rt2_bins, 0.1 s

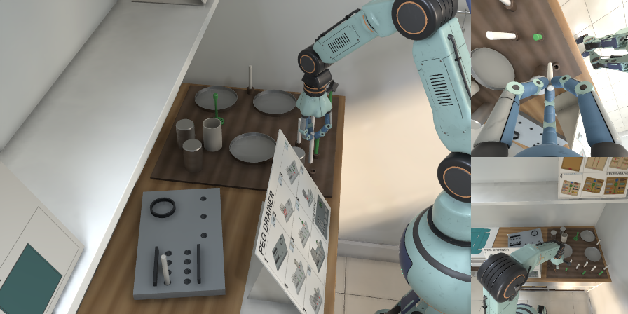R 356 -265 154, -1 -5 -100, -47 88 -4, 6, tips 0 -10 146, 10 5 146, -10 6 146. Base. Camera 324 1054 1148, 15 -76 -64, -98 -17 -2

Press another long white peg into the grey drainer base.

0 143 125 134 123 129 126 255 128 127 128 129 129 128 127 128 129 128 128 128
